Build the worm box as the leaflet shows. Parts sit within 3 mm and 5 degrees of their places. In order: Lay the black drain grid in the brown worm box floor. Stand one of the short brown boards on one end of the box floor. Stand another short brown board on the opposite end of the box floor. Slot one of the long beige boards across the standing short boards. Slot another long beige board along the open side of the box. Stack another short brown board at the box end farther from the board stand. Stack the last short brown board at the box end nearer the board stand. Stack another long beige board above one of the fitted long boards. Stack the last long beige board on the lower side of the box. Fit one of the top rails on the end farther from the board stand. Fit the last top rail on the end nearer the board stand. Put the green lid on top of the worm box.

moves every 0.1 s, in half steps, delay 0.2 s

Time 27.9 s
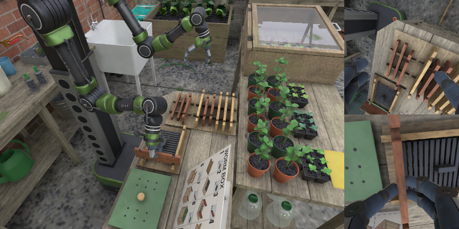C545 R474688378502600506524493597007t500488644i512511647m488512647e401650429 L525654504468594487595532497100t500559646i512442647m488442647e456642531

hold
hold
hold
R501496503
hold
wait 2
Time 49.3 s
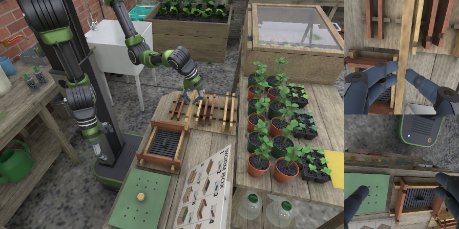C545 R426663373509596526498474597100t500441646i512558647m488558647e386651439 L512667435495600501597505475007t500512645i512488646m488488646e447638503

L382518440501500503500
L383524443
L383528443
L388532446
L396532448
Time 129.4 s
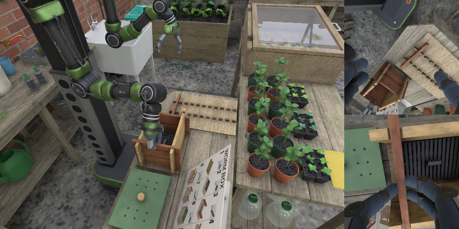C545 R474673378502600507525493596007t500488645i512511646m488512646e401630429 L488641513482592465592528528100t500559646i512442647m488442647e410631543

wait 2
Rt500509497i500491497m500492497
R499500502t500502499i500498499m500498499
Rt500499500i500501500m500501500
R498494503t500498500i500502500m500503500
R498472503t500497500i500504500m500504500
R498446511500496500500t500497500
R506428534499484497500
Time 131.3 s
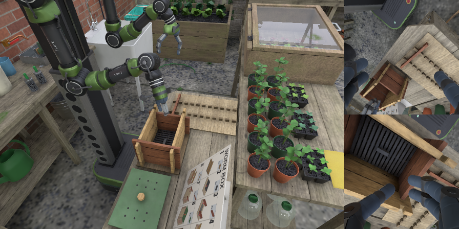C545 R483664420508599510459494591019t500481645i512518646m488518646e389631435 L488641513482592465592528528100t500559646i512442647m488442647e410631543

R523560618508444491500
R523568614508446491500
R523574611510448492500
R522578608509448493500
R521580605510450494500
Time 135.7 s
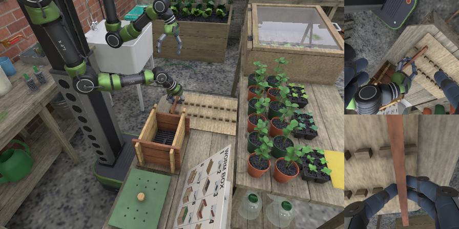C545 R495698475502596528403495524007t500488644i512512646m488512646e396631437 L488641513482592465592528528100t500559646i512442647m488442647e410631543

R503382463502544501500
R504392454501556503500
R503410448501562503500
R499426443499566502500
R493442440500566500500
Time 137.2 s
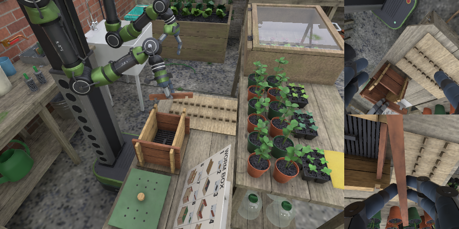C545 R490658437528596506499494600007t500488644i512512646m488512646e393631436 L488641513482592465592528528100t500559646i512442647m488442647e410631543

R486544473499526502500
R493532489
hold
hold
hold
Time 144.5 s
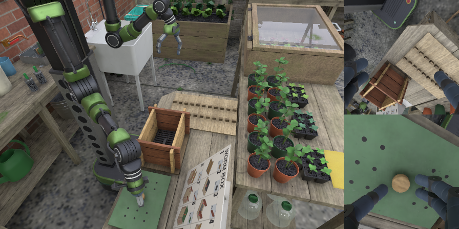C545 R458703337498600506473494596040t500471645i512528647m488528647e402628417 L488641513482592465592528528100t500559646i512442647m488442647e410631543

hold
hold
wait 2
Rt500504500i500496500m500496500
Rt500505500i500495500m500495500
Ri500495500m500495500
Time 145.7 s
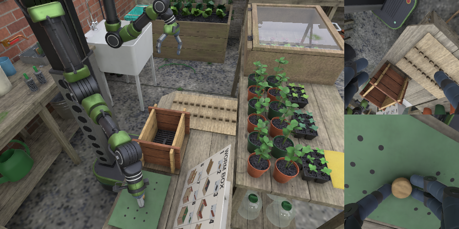C545 R458706337498600506473494596026t500478646i512521647m488521647e403628417 L488641513482592465592528528100t500559646i512442647m488442647e410631543

Rt500502500i500499500m500499500
Rt500511497i500493498m500494498
Rt500520493i500488495m500488495
Rt500524489i500482492m500483492
R497494501t500522490m500483493
R497472501t500522490i500481492m500483493
R499442502
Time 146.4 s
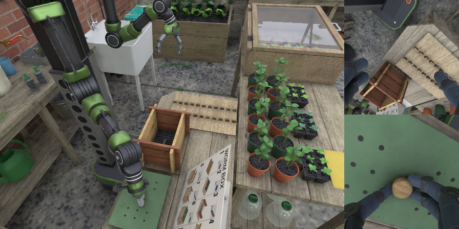C545 R458706337498600506473494596019t500480645i512517646m488517646e403628417 L488641513482592465592528528100t500559646i512442647m488442647e410631543

R499408502
R499384502
R499370502
R499362502
R499360502
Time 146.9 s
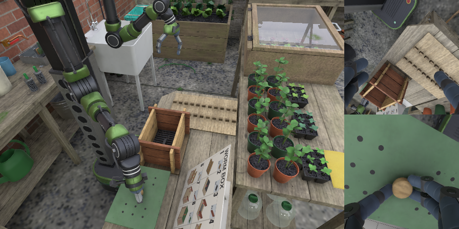C545 R458693337499600506473494596019t500481645i512517646m488516646e401629419 L488641513482592465592528528100t500559646i512442647m488442647e410631543

R499360502
R498360503
R499364509
R508384533
R521412563
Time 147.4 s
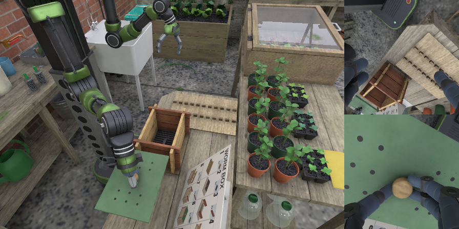C545 R458662337499600506473494596019t500481645i512517646m488516646e403628417 L488641513482592465592528528100t500559646i512442647m488442647e410631543

R531446597
R539470618
R540488628502500501500
R542500629
R540512628
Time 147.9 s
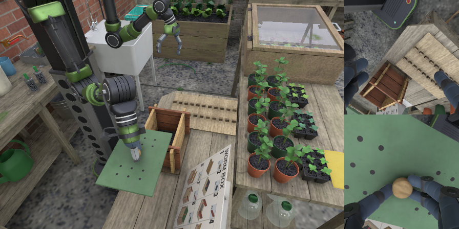C545 R463645352499600505473494596019t500481645i512517646m488516646e404628419 L488641513482592465592528528100t500559646i512442647m488442647e410631543

R541522627
R539534623
R538544620503500499500
R534552611
R530554599
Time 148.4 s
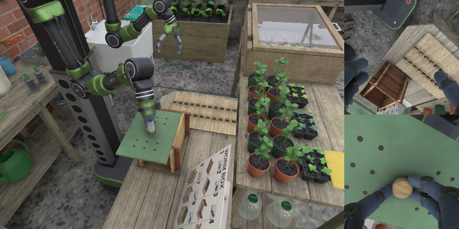C545 R473648381498600506473494596019t500481645i512517646m488516646e400630429 L488641513482592465592528528100t500559646i512442647m488442647e410631543

R523546579
R517534559
R510518534
hold
hold
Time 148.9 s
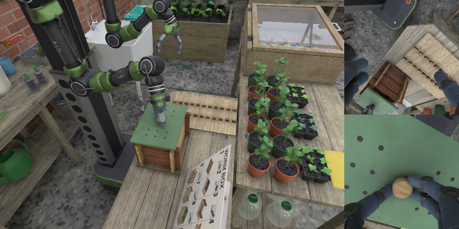C545 R480660402498600506473493596019t500481645i512517646m488516646e396631433 L488641513482592465592528528100t500559646i512442647m488442647e410631543

hold
hold
R497498501502500501500
R499498502502502501500
R499502502
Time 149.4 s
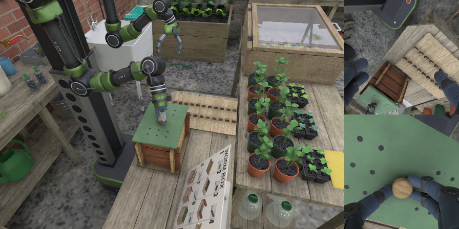C545 R481661403498600507473493596019t500481645i512517646m488516646e396631433 L488641513482592465592528528100t500559646i512442647m488442647e410631543

R499504502
R497508501
R497508501
R497508501
R497508501
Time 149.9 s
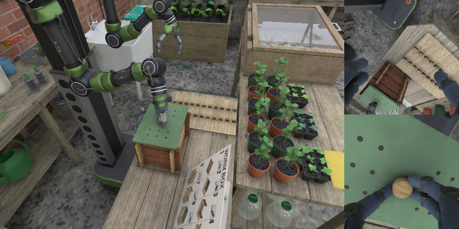C545 R481662403498600508474492596019t500481645i512517646m488516646e397631433 L488641513482592465592528528100t500559646i512442647m488442647e410631543

R497508501
R497506501
hold
R497500501
hold
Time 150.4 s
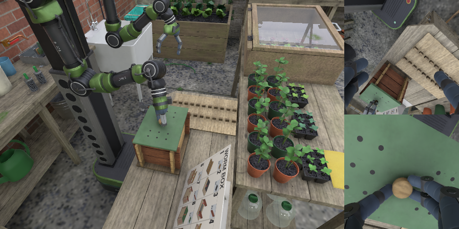C545 R481665403498600508474492596019t500481645i512517646m488516646e396631433 L488641513482592465592528528100t500559646i512442647m488442647e410631543

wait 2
R497498501t500516493i500485494m500487495
Rt500506498i500495498m500495498
Rt500499500i500501500m500501500
R499498502t500498500i500502500m500502500
Rt500497500i500503500m500503500
Rt500496500i500504500m500504500
Rt500492500i500509500m500509500
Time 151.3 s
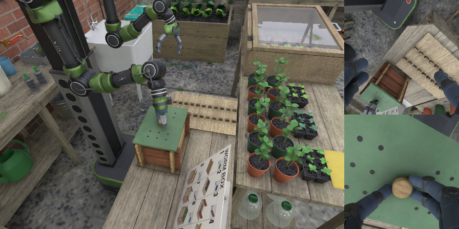C545 R481665403498600508474492596024t500478645i512519647m488518646e396631433 L488641513482592465592528528100t500559646i512442647m488442647e410631543

Rt500494500
Ri500505500
hold
Rt500500501
hold
R498494499
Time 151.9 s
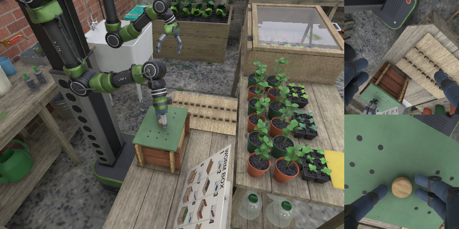C545 R481665404498600508474492596040t500471645i512528647m488528646e396631433 L488641513482592465592528528100t500559646i512442647m488442647e410631543

R498478499
R498460499
R506440494499502502500
R512428488501504503500
R519422488503506506500
R519426491505508508500
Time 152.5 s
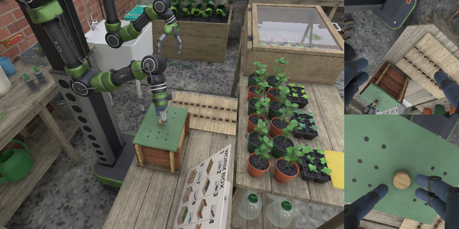C545 R481657403497600507475492596040t500471646i512528647m488528646e398630433 L487641513482592465592528528100t500559646i512442647m488442647e410631543

R519440495505508508500
R513456498503508506500
R506476501
hold
R497496501500500500500
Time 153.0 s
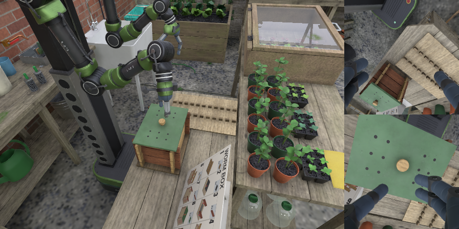C545 R486644401493599511481488597040t500471646i512528647m488528646e411628430 L488641513482592465592528528100t500559646i512442647m488442647e410631543

hold
hold
hold
hold
hold
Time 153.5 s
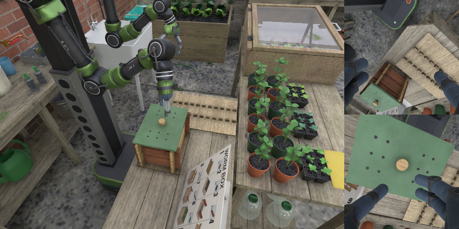C545 R486643401493599511481488597040t500471646i512528647m488528646e413628429 L487641513482592465592528528100t500559646i512442647m488442647e410631543

R497500501
hold
hold
hold
hold
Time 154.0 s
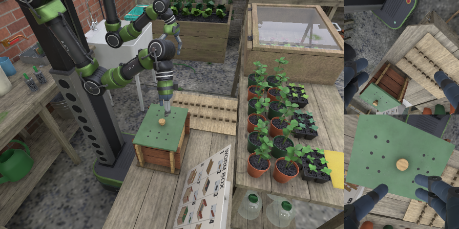C545 R486643401493599511481488597040t500471646i512528647m488528646e413628429 L488641513482592465592528528100t500559646i512442647m488442647e410631543

done
